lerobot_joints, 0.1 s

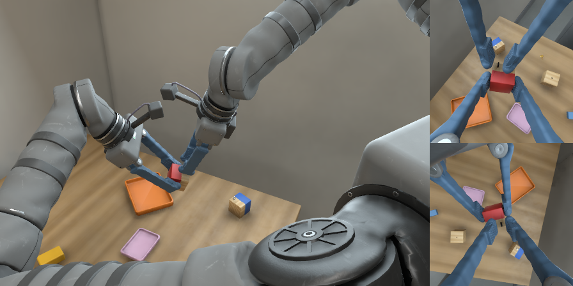R joints 120 1 -118 105 106 -58 64, 483 120 197, 34 19 -92, 80 -58 18, 16. L joints 57 47 -52 99 -109 104 -113, 497 153 166, -16 -60 -79, -84 50 -21, 38. Camera -35 401 672, 68 -45 -58, -54 -84 3
{"right_j1.pos": 120.3, "right_j2.pos": 0.7, "right_j3.pos": -118.3, "right_j4.pos": 104.8, "right_j5.pos": 106.4, "right_j6.pos": -58.2, "right_j7.pos": 63.6, "right_grip.pos": 13, "left_j1.pos": 56.9, "left_j2.pos": 47.4, "left_j3.pos": -51.7, "left_j4.pos": 98.9, "left_j5.pos": -109.3, "left_j6.pos": 104.1, "left_j7.pos": -112.7, "left_grip.pos": 31}

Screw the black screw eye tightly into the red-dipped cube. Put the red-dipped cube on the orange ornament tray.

{"right_j1.pos": 124.5, "right_j2.pos": 5.0, "right_j3.pos": -116.9, "right_j4.pos": 110.3, "right_j5.pos": 109.1, "right_j6.pos": -59.4, "right_j7.pos": 63.7, "right_grip.pos": 13, "left_j1.pos": 56.1, "left_j2.pos": 46.3, "left_j3.pos": -51.4, "left_j4.pos": 94.9, "left_j5.pos": -108.4, "left_j6.pos": 103.3, "left_j7.pos": -113.1, "left_grip.pos": 0}
